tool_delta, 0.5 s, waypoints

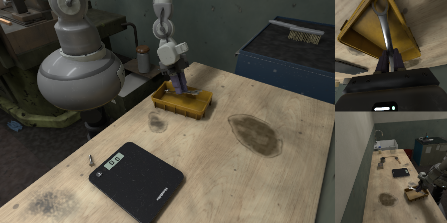R 45 457 661, 28 89 -37, 79 0 61, 17. Camera 528, -1 65 76, 100 1 0

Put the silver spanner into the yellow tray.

R498500515500515500483
